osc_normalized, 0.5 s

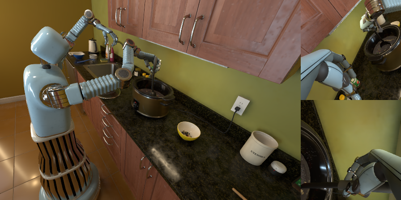R 670 -138 323, -12 -69 -71, 99 -16 -2, 12, tips 17 74 126, 24 106 127, 7 99 126, -11 97 122, -27 100 105. L 529 312 419, 0 0 -100, -71 71 0, 46, tips 16 -58 127, 25 -120 127, 6 -121 127, -11 -121 123, -27 -124 106. Camera 25 -849 652, 58 63 -52, 78 -61 13

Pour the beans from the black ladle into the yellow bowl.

[-0.001, 0.219, 0.001, 0.000, 0.000, 0.000, 1.00, 0.000, 0.000, 0.000, 0.000, 0.000, 0.000, 0.000, 0.000, 0.000, 0.000, 0.000, 0.000, 0.000, 0.000, 0.000, 0.000, 0.000, 0.000, 0.000, 0.000, 0.000, 0.16, 0.000, 0.000, 0.000, 0.000, 0.000, 0.000, 0.000, 0.000, 0.000, 0.000, 0.000, 0.000, 0.000, 0.000, 0.000]
